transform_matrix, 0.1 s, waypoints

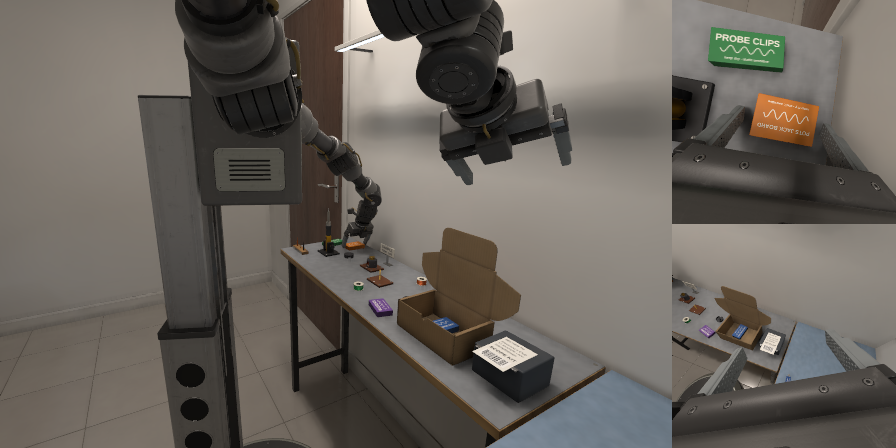R 418 -337 495, 65 50 -57, 73 -61 30, 110. L 380 755 24, -17 44 -88, 93 35 -1, 105. Base. Camera 129 -795 543, 10 96 -26, 99 -10 1
right matrix: 0.202 0.735 0.648 0.418 0.612 -0.611 0.502 -0.337 0.765 0.295 -0.573 0.495; gripper: 0.110
left matrix: -0.310 0.935 -0.172 0.380 0.827 0.355 0.437 0.755 0.470 -0.006 -0.883 0.024; gripper: 0.105
base: 0.000 0.000 0.000

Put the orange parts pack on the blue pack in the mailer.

right matrix: 0.201 0.734 0.648 0.417 0.611 -0.611 0.503 -0.337 0.765 0.295 -0.572 0.495
left matrix: -0.316 0.934 -0.169 0.379 0.824 0.358 0.440 0.755 0.471 0.000 -0.882 0.020; gripper: 0.058
base: 0.000 0.000 0.001
